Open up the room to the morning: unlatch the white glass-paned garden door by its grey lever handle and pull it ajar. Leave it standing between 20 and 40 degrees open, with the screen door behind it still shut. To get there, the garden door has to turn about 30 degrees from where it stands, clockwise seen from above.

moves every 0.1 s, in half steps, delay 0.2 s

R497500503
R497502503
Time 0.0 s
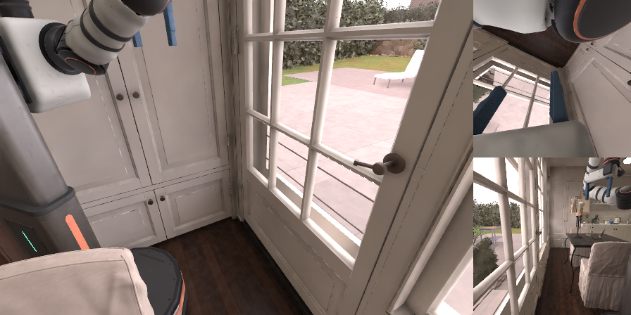C529 R439499414500600501406500534096e465475363

R497508503e504512501
R499518504e500522500
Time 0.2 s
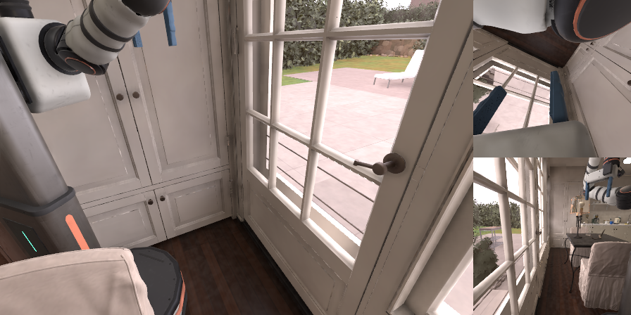C529 R439499414500600501406500534096e465475363

R499528502e500532500
R497534501e502540501
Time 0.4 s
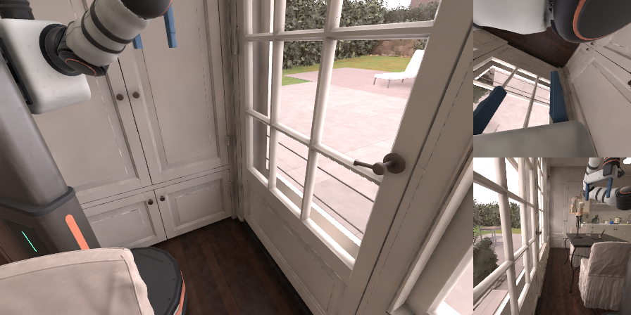C529 R439501415500600501406500534096e465477363

R497542501e508548507
R497550503e518562515
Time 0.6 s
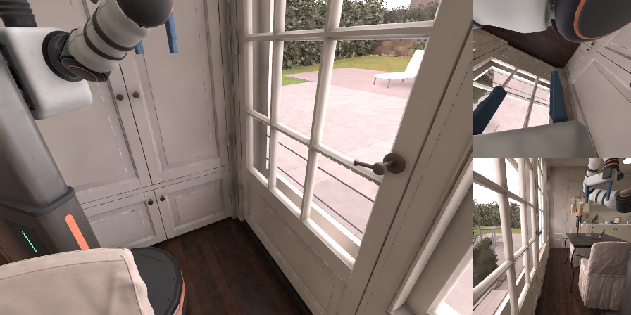C529 R439505414500600501406500534096e465482363

R499550504e516558514
R499542504e505546504
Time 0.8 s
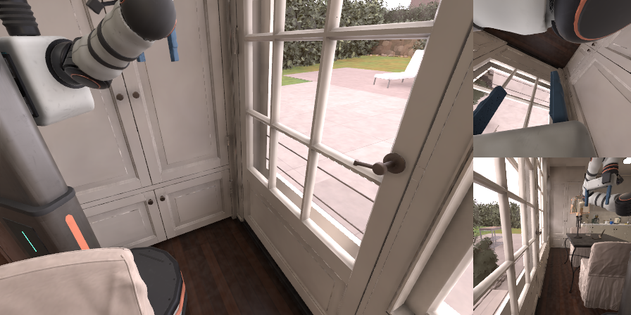C529 R439511414500600501406499534096e467488364

R497538501e500542500
R497538501e502542501
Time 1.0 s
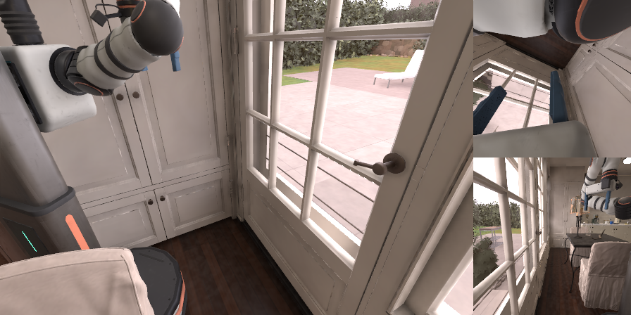C529 R439516415500600501406499534096e467493365

R497540501e503544503
R499542504e505546504
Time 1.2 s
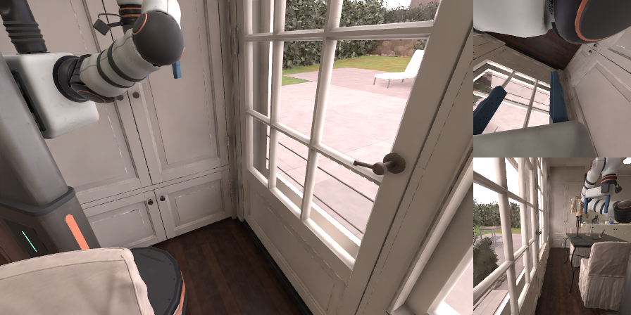C529 R439520414500600501406500534096e467498364

R499538504e502542501
R497538501e503544503
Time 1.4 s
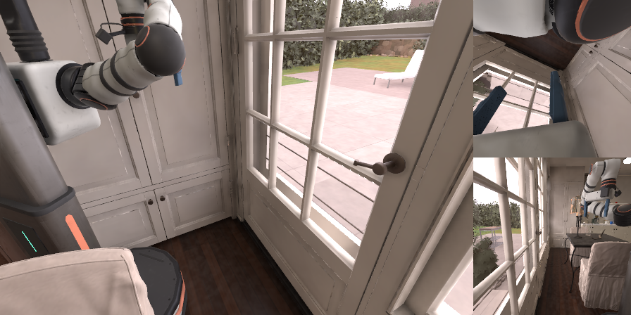C529 R439525415500600501406500534096e467502365

R497538501e503544503
R499540504e503544503
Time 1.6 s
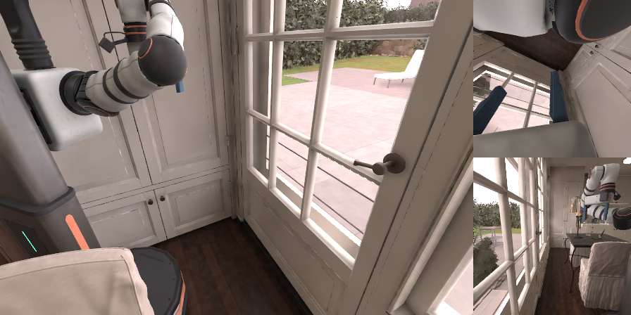C529 R439529414500600501406500534096e467507365

R499538504e500542500
R497540501e500542500
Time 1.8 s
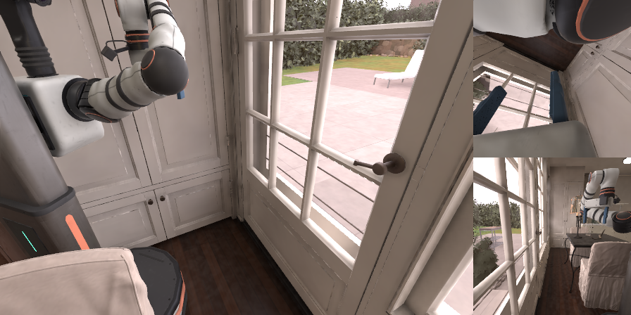C529 R439534415500600501406500534096e467511365

R497544501e505548504
R497542501e503546503
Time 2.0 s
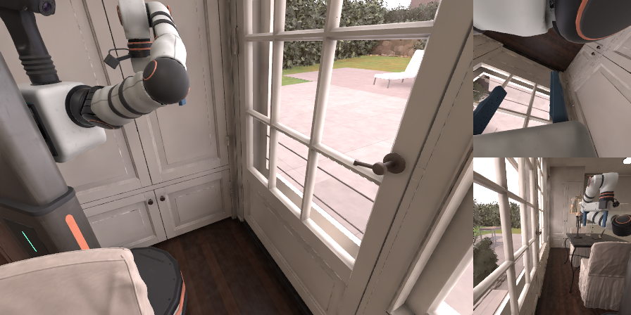C529 R439538415500600501406500534096e467516364

R499542504e503546503
R497542503e503546503
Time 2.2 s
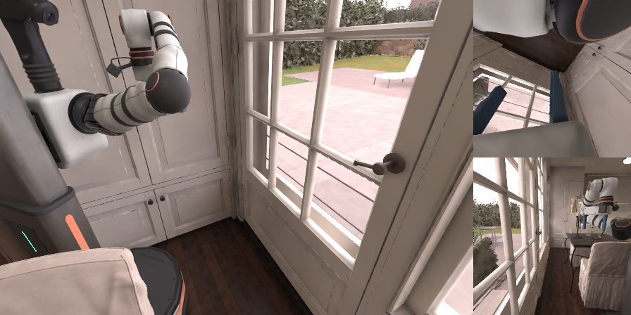C529 R439543414500600501406500534096e467521365

R497540501e502542501
R497538501e500540500
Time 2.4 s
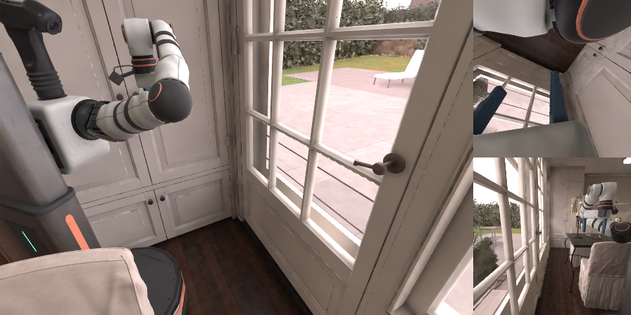C529 R439548415500600501406500534096e467526365

R499538502e502542501
R499538504e498540499
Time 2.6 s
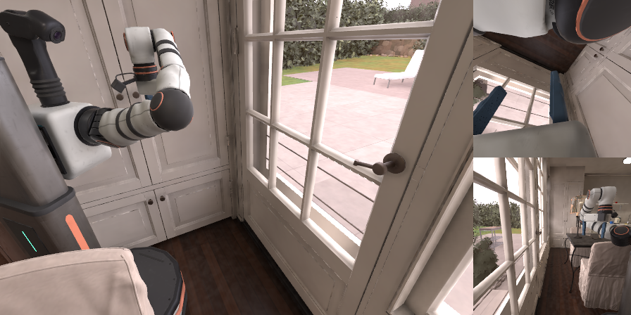C529 R439553414500600501406500534096e467530364

R497532503e490530492
R497522501e488520492
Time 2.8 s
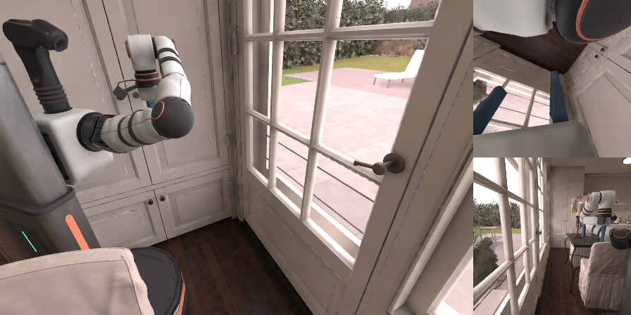C529 R439557415500600501406499534096e467534364

R497514501e497516497
hold
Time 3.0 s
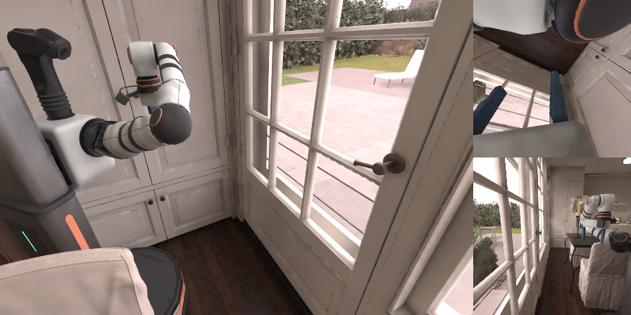C529 R439560415500600501406500534096e465536363

hold
hold
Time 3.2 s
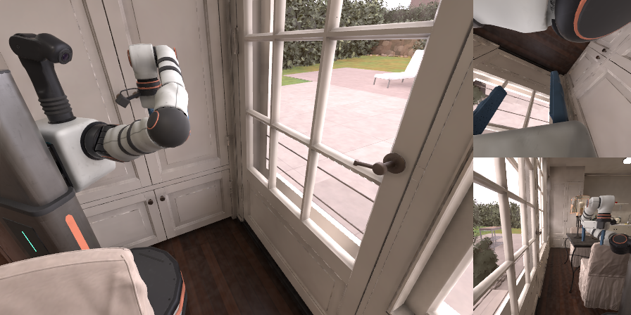C529 R439560414500600501406500534096e465537363

hold
hold
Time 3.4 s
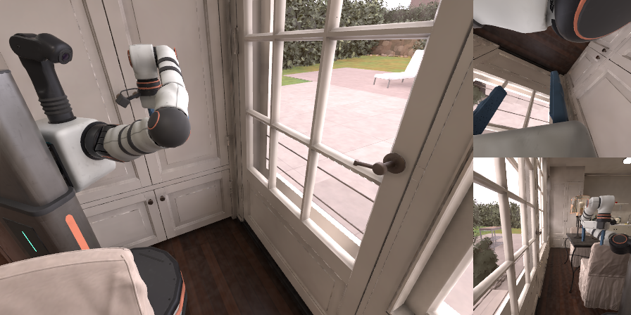C529 R439560415500600501406500534096e465537363

R499506502e503510503
R499514502e503518503
R497524501e504526501
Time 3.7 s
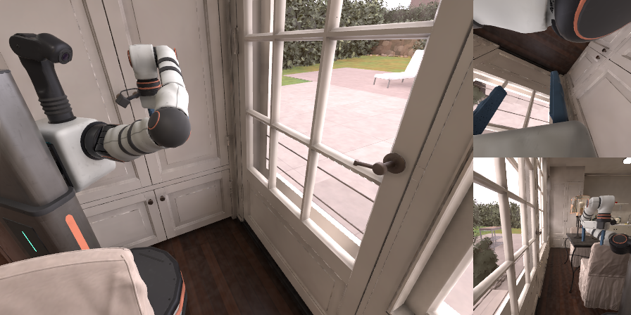C529 R439561415500600501406500534096e465538363

R497532503e502534501
R499540504e505544504
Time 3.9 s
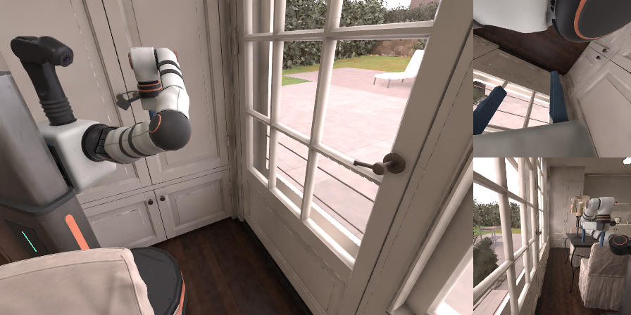C529 R439564414500600501406500534096e465540363

R499546502e512556508
R497552501e516562514
